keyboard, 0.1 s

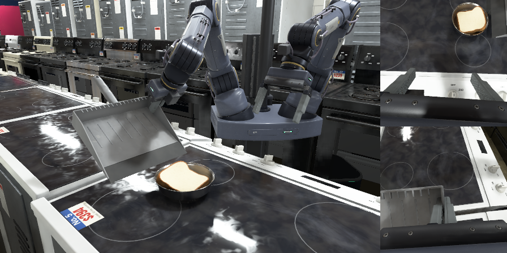R -114 236 865, -46 73 50, 73 0 68, 3. L 227 220 737, -37 87 -34, -68 0 73, 110. Camera 394, 0 33 94, 100 1 0

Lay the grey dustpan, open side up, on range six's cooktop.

R> a13 f5 w16 k2 l1 x3
